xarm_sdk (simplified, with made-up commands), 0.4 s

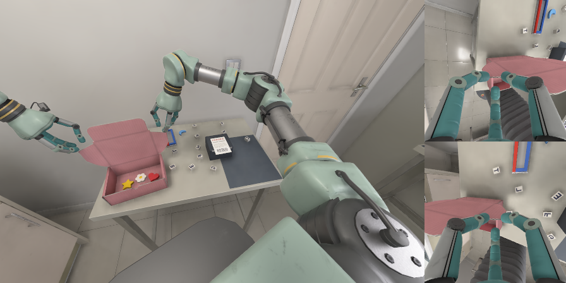R 609 -129 1073, 14 35 -92, -63 -69 -36, 25, tips 0 -21 147, 18 10 147, -18 10 147. L 661 171 1073, 1 -38 -93, 35 -87 36, 25, tips 0 21 147, 18 -10 146, -18 -10 146. Base. Camera 99 -44 1413, 63 -40 -67, -53 -85 0
right.set_servo_cartesian([608.6, -128.6, 1073.1, -158.6, 7.2, -39.9])
right.set_gripper_position(152)
right.move_thumb(0.0, -20.9, 146.8)
right.move_index(17.9, 10.3, 146.8)
right.move_middle(-17.8, 10.4, 146.7)
left.set_servo_cartesian([661.1, 171.1, 1073.5, 158.7, 6.8, 19.1])
left.set_gripper_position(152)
left.move_thumb(0.0, 20.9, 146.8)
left.move_index(17.9, -10.1, 146.1)
left.move_middle(-17.9, -10.1, 146.1)
base.move(0.0, 0.0, 0.0)

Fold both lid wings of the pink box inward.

right.set_servo_cartesian([609.1, -124.8, 1064.5, -158.6, 7.2, -39.9])
right.set_gripper_position(91)
right.move_thumb(0.0, -14.9, 146.8)
right.move_index(12.9, 7.3, 146.8)
right.move_middle(-13.8, 7.4, 146.7)
left.set_servo_cartesian([662.2, 170.0, 1063.1, 158.7, 6.8, 19.1])
left.set_gripper_position(106)
left.move_thumb(0.0, 15.9, 146.8)
left.move_index(14.9, -8.1, 147.1)
left.move_middle(-14.9, -8.1, 147.1)
base.move(-0.1, 0.0, 0.0)
